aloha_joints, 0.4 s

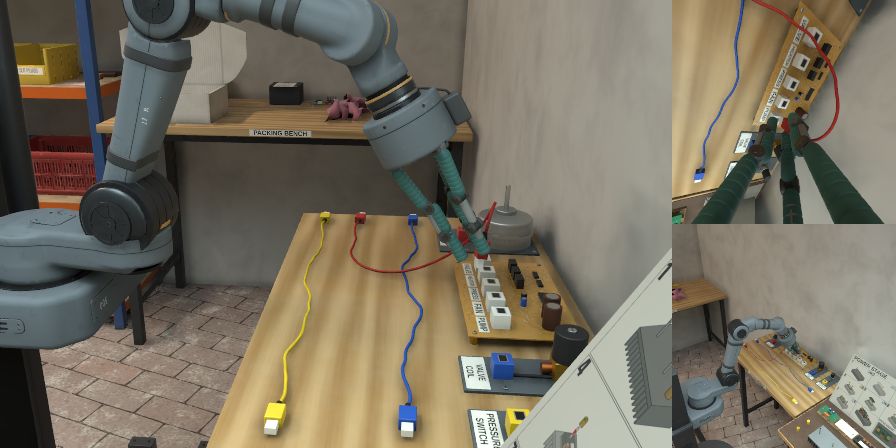R joints 9 -2 10 97 -11 50 2, 678 -74 107, 50 -3 -86, 36 92 17, 21. Torso joints 594. Base. Camera 567 -848 406, -7 94 -34, 100 8 1
[0.161, -0.037, 0.171, 1.697, -0.184, 0.868, 0.037, 0.16, 0.594, 0.000, 0.000, 0.000]

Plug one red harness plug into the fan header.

[0.172, -0.037, 0.203, 1.869, 0.050, 0.511, 0.142, 0.10, 0.594, 0.000, 0.000, 0.000]
